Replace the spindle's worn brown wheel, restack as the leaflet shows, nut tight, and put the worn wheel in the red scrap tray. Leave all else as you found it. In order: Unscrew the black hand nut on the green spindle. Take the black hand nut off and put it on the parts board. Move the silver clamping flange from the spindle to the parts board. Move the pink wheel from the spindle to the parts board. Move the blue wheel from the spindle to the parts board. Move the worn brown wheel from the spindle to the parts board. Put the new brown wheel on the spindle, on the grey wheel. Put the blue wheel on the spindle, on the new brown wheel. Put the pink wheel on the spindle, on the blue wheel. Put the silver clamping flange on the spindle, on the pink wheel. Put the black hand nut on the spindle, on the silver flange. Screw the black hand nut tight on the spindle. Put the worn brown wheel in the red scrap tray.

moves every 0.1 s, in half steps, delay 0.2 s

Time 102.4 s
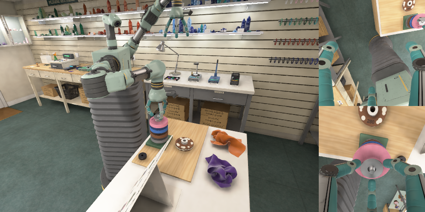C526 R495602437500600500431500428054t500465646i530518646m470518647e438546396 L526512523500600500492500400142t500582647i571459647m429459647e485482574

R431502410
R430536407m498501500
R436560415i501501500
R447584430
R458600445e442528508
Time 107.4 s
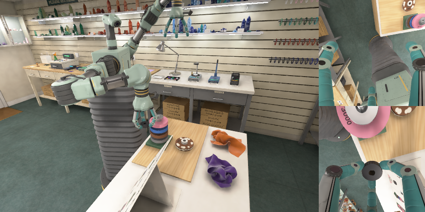C526 R480602414500600500534500406036t500474646i523513646m478513646e411551394 L526512523500600500492500400142t500582647i571459647m429459647e485482574

R528468547500460500500
R530472548500460500500m512494495
R531478550500460500500
R532484551502460499500e556484508
R531490550502462499500
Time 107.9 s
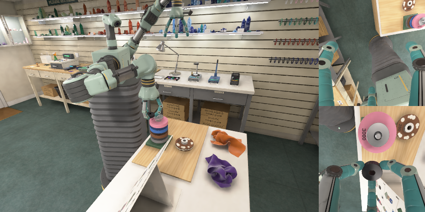C526 R486595424500600500563500422036t500474646i523513646m478513646e423549394 L526512523500600500492500400142t500582647i571459647m429459647e485482574

R528494547500464500500
R523500542500466500500
R520508535500466500500
R513514525500468500500
R507516516500470500500
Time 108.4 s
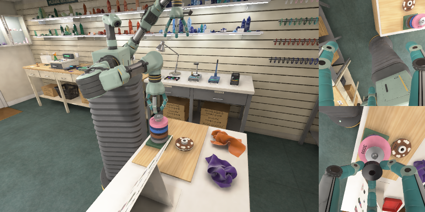C526 R494594435500600500584500446036t500474646i523513646m478513646e436546396 L526512523500600500492500400142t500582647i571459647m429459647e485482574

R502514510501472497500
R501510506501476497500
R498504505500484500500
R497500503
hold
